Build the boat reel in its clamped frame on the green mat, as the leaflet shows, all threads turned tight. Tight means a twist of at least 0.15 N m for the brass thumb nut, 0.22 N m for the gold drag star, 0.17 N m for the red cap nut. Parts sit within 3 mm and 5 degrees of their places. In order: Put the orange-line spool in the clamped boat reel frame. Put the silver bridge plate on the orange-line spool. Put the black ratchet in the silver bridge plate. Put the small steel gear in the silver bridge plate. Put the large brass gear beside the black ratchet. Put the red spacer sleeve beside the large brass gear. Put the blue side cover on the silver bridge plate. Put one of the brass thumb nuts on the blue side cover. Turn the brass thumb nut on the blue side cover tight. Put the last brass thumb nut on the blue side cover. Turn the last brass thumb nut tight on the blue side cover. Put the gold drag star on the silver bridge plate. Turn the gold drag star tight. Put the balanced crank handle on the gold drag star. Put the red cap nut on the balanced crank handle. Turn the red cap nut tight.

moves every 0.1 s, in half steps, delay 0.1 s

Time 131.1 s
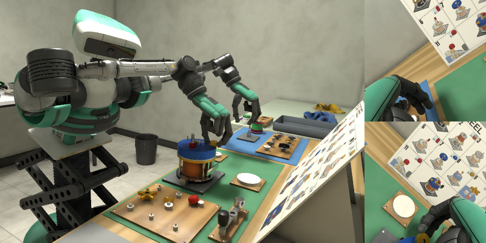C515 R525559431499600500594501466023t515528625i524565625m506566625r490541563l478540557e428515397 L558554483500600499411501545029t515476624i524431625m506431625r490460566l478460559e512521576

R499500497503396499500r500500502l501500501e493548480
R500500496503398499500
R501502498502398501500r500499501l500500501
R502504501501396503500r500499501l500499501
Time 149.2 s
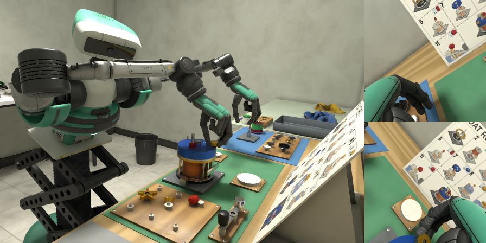C515 R525560431501600501597500477013t507532624i524558624m506562626r490543556l478542551e426515396 L558554483501600499411501545029t515476624i524431625m506431625r490460566l478460559e512520576

R501498498499490502500t500499500i500502500m500501500
R498498499502458501500t501499500i500502500m500502500
R496498499502424501500t501499500i500503500m500503500
R496500499500410500500t504496500i500506500m500504500r500499502l500499503e499544485
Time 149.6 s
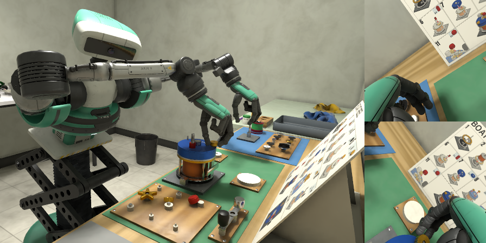C515 R525559431500600501600500492018t506529624i524560625m506564626r490542556l478542551e425517395 L558554483500600499411501545029t515476624i524431625m506431625r490460566l478460559e512520576

R498500499500406500500t506497500i499507500m500503499r500499506
R500500500500406500500t506498500m500500499r500499505l501498506
R500500500500412500500t505505501i500499501m500496500r500499508l501498507e541530522
R498500499500444500500t503507500i500491500m500490500r500500506
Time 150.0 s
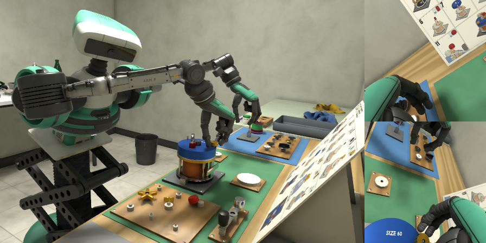C515 R525559430500600500582500557026t512527624i524567625m506567625r490540560l478541554e428527394 L558554483501600499411501545029t515476624i524431625m506431625r490460566l478460559e512521576

R499498502t502505500i500489500m500495500
R499500502500496500500t501500500i500494500
Rt501508498i499499499m500495498
R498500499t503522493i498494497m500490496r500500497l500500498
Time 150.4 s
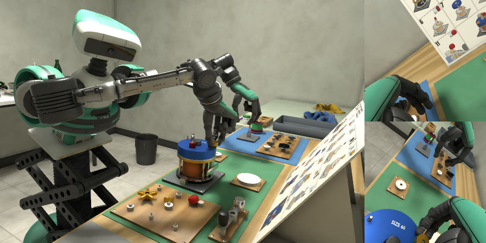C515 R525559431500600500565500576018t514529625i524560626m506562626r490540566l479539560e432529396 L558554483500600499411501545029t515476624i524431625m506431625r490460566l478460559e512520576

R498500499500502500500t504529489i498490496m499487494l501500497
R500500500500504500500t503527490i498489496m499487494
R499498502500512500500m499486494r500500497l501501497
R499498502500536500500
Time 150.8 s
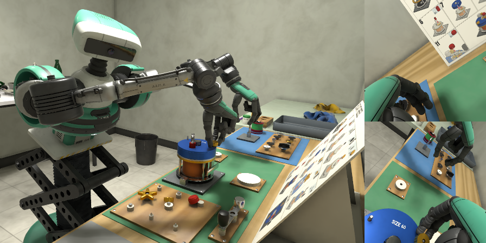C515 R525559430500600501566500575015t515532624i524560625m506561625r490540563l479539557e431529396 L558554483500600499411501545029t515476624i524431625m506431625r490460566l478460559e512520576

R500498500498560499500r500500497l500500498
R502498501498570499500r500500497l500500498e466464487
R502498501501572498500t508529488i498489496m499484492l500500498
R503498499501574498500t511533486i498489496m499482491r500501497l500501498
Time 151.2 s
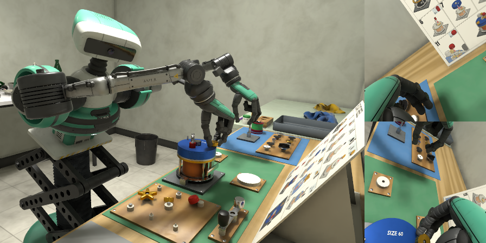C515 R525559431499600500589500546014t509532624i523558624m506562626r491540560l479540555e426524393 L558554483500600499411501545029t515476624i524431625m506431625r490460566l478460559e512520576

R503498499500574500500t513535484i498487495m499480490l500501498
R502496501500570500500t515535484e504458517
R500496500500564500500t517534484i496487494r499501498l500501498
R499496502500540500500t518533485i496486494m500483492
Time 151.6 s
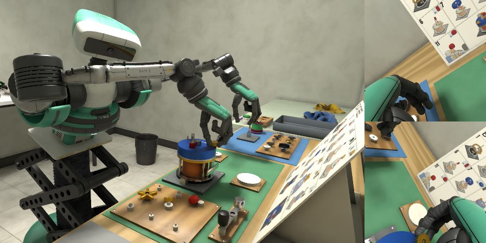C515 R525560430500600501600500494010t505534623i525558624m505560625r491541557l479541552e424516395 L558554483500600499411501545029t515476624i524431625m506431625r490460566l478460559e512520576

Rt519532485i495483493m501486493r499501499l500501499
R501496509500502500500i496480491m501492495r500502499
R501496509
Rt518530485m500493496
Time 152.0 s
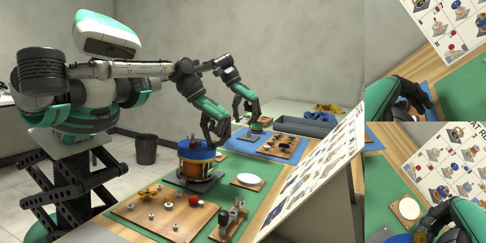C515 R525560429500600500597500476006t507536622i525561625m505554623r490542556l478542551e425514396 L558554483501600499411501545029t515476624i524431625m506431625r490460566l478460559e512520575

Rt514522491i496485494m500495497
R500496511502498501500t505508498i498495498m500498499r500499500
R500496511502496501500t500499500i500501500m500501500
R500496511500494500500t500499500i500501500
R500496511500494500500t501499500i500502500m500501500
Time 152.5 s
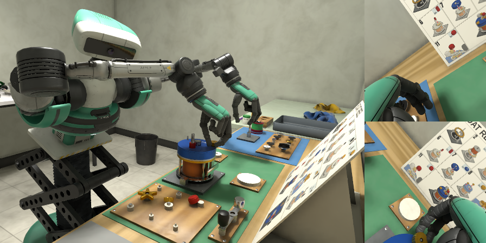C515 R525560429501600501597500477010t506534623i525562625m505556623r490542556l478542551e425514396 L558554483500600499411501545029t515476624i524431625m506431625r490460566l478460559e512520576

Rt501498500i500502500m500502500
R500494511t502498500i500503500m500503500
R499478508501502503500t506490501i500508500m501511500r500500503l500499501
R494460500497504503500t509489501i499507500m501513500r500499504l501498505
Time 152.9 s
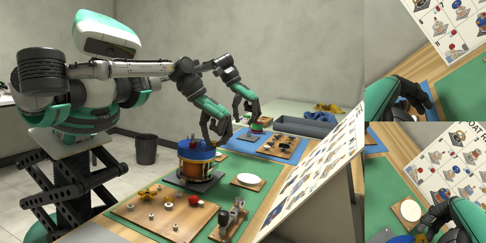C515 R525559430501600501598500479017t506531623i525565625m505560624r490542556l478542551e425514396 L558554483500600499411501545029t515476624i524431625m506431625r490460566l478460559e512520576

R474450479480498503500t508491501i499504500m502513501r500498507l500498504e481468504
R452452456464488504500t504497501i499501500m501505501l501498504e462466494
R431468433462486505500m500500501r500500504l500499504e436476478
R420492418464488505500t500502500r500500502l501500504e423494466
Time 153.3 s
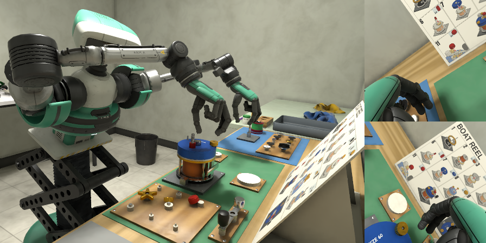C515 R518549423499599483599498483036t515521624i524571625m507573625r490540563l479539556e421509396 L558554483500600499411501545029t515476624i524431625m506431625r490460566l478460559e512520576

R417510415464488505500r500500502e419508465
R421528421463488507500t500501500r500500502l500500502e423520466
R438562438472490506500r500500502e438528472
R458590458481494506500
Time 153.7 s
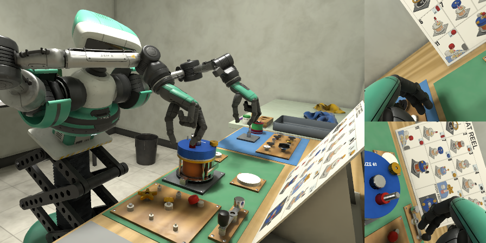C515 R500553405498590457600499492033t515523624i524571625m506571625r490541565l479539559e404510389 L558554483500600499411501545029t515476624i524431625m506431625r490460566l478460559e512521576

R475604476488496504500
R488598487490496503500
R494576489
R496548488e500516496
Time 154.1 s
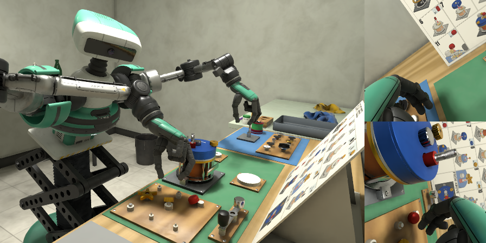C515 R495574399497586449600501496033t515523624i524571625m506571625r490540566l478539560e399518385 L558554483500600499411501545029t515476624i524431625m506431625r490460566l478460559e512520576

R499522491e502502501
R500506496498500499500
R500498500
hold
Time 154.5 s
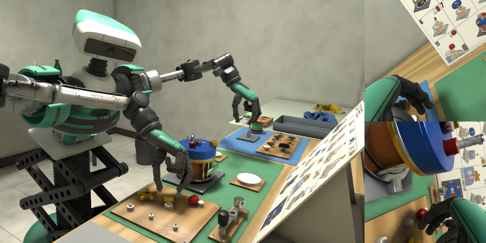C515 R495579398497586448600501496033t515523624i524571625m506571625r490540566l478539560e399520384 L558554483501600499411501545029t515476624i524431625m506431625r490460566l478460559e512521576

hold
hold
R498510493500500496500
R497522486500500494500
R498526484500500496500
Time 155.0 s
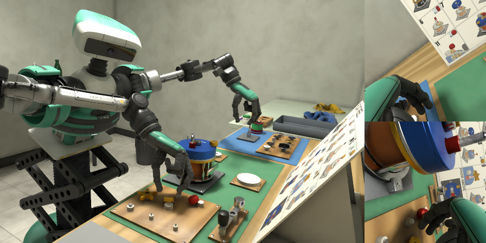C515 R495580397499586448600499496033t515523624i524571625m506571625r490540566l478539560e398521384 L558554483500600499411501545029t515476624i524431625m506431625r490460566l478460559e512520576

R499520487
R500510494
hold
hold
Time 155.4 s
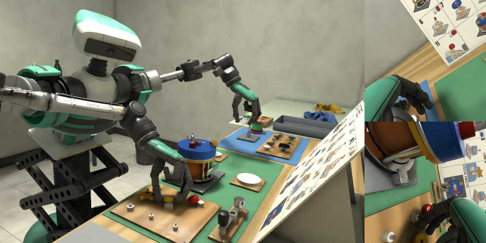C515 R495584395500585448600498496033t515523624i524571625m506571625r490540566l478539560e397523383 L558554483500600499411501545029t515476624i524431625m506431625r490460566l478460559e512521576

Rt500503500i500498500m500498500
Rt500505500i500495500m500495500
hold
Rt500504500i500495500m500495500
Rt500504500i500495500m500495500
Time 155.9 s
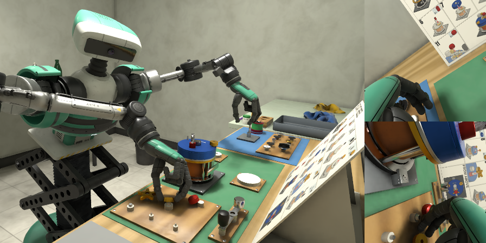C515 R495584395500585448600498496024t515527624i524566625m506567625r490540566l478539560e397523383 L558554483500600499411501545029t515476624i524431625m506431625r490460566l478460559e512521576

Rt500504500i500495500m500495500
Rt500504500i500495500m500495500
Rt500499500i500495500m501500500
Rt500506498i499498499m500498499r500500499l501500499
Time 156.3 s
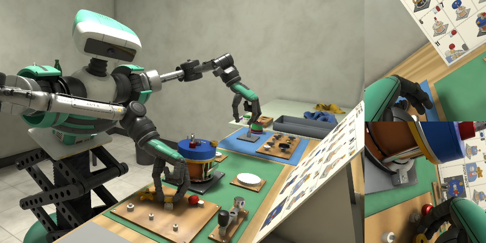C515 R495584395500585448600497496018t515529625i524562626m506562626r490540566l478539560e397523383 L558554483500600499411501545029t515476624i524431625m506431625r490460566l478460559e512521576

Rt501513496i499495498m500495497r500500497l501500497
Rt502520494i498494497m499492497
Rt501512497i499495498m500495498r500500497
Rr500500497l501500497
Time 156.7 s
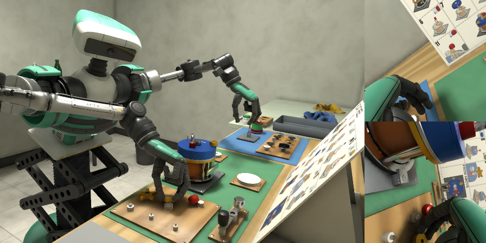C515 R495584395500585448600498496016t515532624i524562625m506562625r490540563l479539557e397523383 L558554483500600499411501545029t515476624i524431625m506431625r490460566l478460559e512521576

R500494500
R500488500r500500497
R500482500r500500497l500500498
R500478500
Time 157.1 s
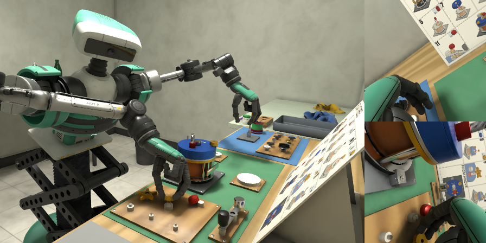C515 R495583394500585448600498496016t515531624i524562625m506562625r491540560l480539555e397523383 L558554483500600499411501545029t515476624i524431625m506431625r490460566l478460559e512521576

R500476500r499501497l500501498
R500476500
R497484501
Rr500501499l500501499
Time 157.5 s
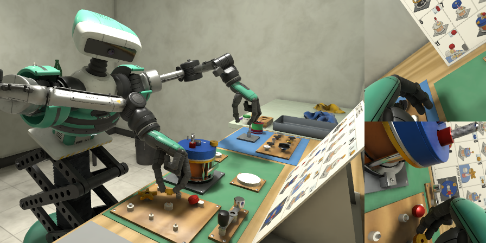C515 R495578394500585448600497496016t515531624i524562625m506562625r490541557l479540552e396522383 L558554483500600499411501545029t515476624i524431625m506431625r490460566l478460559e512521576

R500498500
hold
R501496503500498500500r500501499l500501499
R501476509502488505500
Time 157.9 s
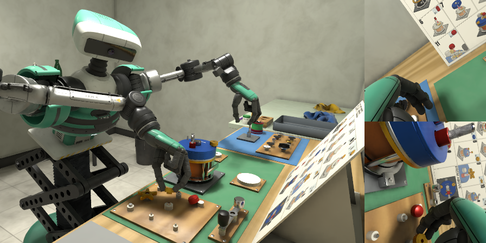C515 R495577394500585448600498496016t515531624i524562625m506562625r490542557l479541552e396522383 L558554483500600499411501545029t515476624i524431625m506431625r490460566l478460559e512521576

R504450519506478513500e492474505
R508418531510464519500t501512497r499501500
R510398542512452526500
R512402554513442528500t501513496i499493498m499494497
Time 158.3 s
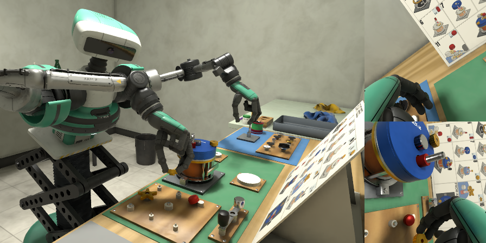C515 R496564400501588453598508517016t515531624i524562625m507562625r490543556l478542551e395517385 L558554483501600499411501545029t515476624i524431625m506431625r490460566l478460559e512520576

R514420559515432529500t501515495i499492498m499493497
R512448552516424525500t501516495
R509472544517416522500e548508508
R508488540517414522500m500493497e556512511
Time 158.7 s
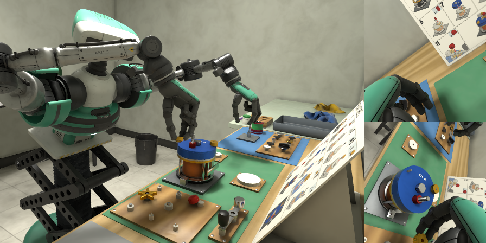C515 R499549412506593464573520565015t515532624i524562625m506562625r489543556l478542551e402513387 L558554483501600499411501545029t515476624i524431625m506431625r490460566l478460559e512520576

R510494540517414522500e573516517
R511498543516414521500e584516526
R511500545516412521500e593518537
R511500545516412521500e596512552
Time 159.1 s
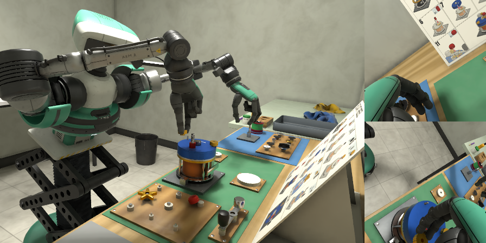C515 R502548421510598482515517597015t515532624i524562625m506562625r489543556l478542551e416516391 L558554483501600499411501545029t515476624i524431625m506431625r490460566l478460559e512521576

R514506548516414519500e598516563
R516510564515416512500e591514571
R516520575515420506500i498491497e582520572
R513522561512442502500e558518556
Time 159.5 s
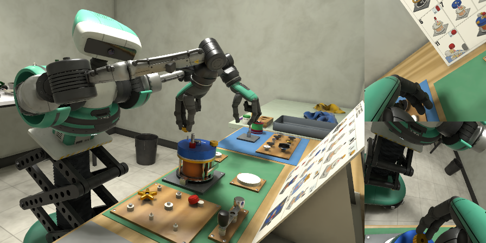C515 R505550435505600499451504587015t515532624i524562625m506562625r489543556l478542551e437519403 L558554483501600499411501545029t515476624i524431625m506431625r490460566l478460559e512520576

R508528535506468500500e529514530
R503516514503486499500e508504512
Re503502503
hold
